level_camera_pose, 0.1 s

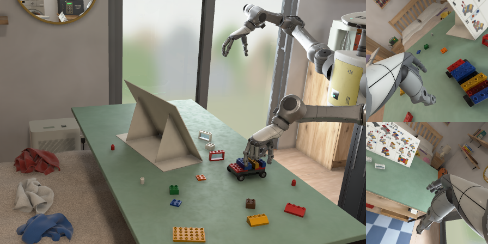R 306 414 2220, 0 100 0, -97 0 -22, 104, tips 9 -10 133, 25 112 135, 7 113 135, -11 113 131. L 307 643 1380, 2 100 0, 94 -2 35, 50, tips 11 -5 134, 16 -97 136, 7 -47 80, -11 -44 71. Base. Camera 749, 2 34 94, 100 -6 0
R577604805500600500403500478104t500500500i500500500m500500500r500500500 L577661595502600500594498535050t500500500i500500500m500500500r500500500 B500500500

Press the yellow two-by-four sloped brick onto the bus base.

L576662582501600500594499535051i500500499
